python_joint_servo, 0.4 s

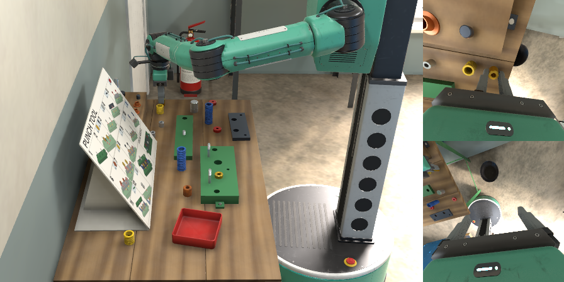R joints 113 55 -92 118 -71 98 -115, 478 -243 336, 0 0 -100, 0 -100 0, 110. L joints 80 18 -98 78 83 -77 67, 646 50 30, 0 0 -100, 11 -99 0, 23. Torso joints 652. Base. Camera 346 1793 962, 6 -84 -53, -100 -8 2
right.servo_j([1.969, 0.953, -1.609, 2.061, -1.232, 1.711, -2.013])
right.gripper.move(0.110)
left.servo_j([1.401, 0.319, -1.709, 1.357, 1.452, -1.348, 1.172])
left.gripper.move(0.023)
torso.move(0.652)
base.move(0.000, 0.000, 0.000)

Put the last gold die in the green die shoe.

right.servo_j([1.969, 0.952, -1.609, 2.063, -1.232, 1.711, -2.011])
left.servo_j([1.433, 0.366, -1.696, 1.437, 1.466, -1.377, 1.197])
left.gripper.move(0.000)
base.move(0.000, 0.000, -0.001)
